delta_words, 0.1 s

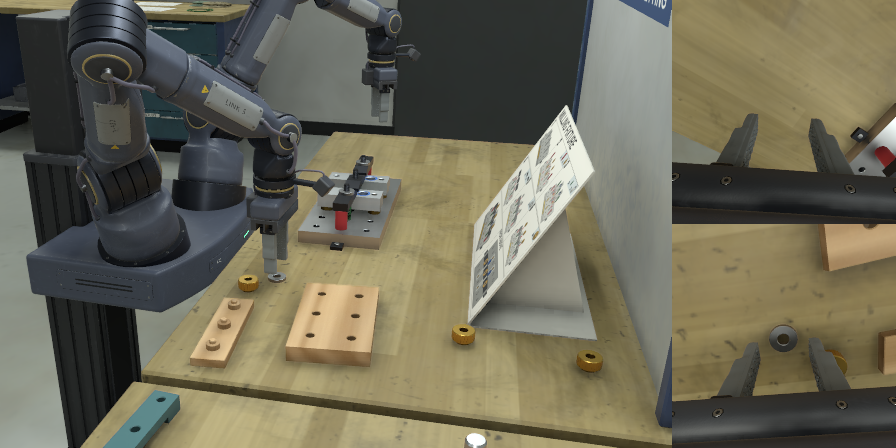R -95 521 1118, 0 100 0, -25 0 -97, 47. L 114 426 1776, 0 100 0, 27 0 -96, 49. Base. Camera 559, 1 38 93, 100 -1 0

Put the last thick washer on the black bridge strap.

R down 15 near 1 L right 0 B500500500
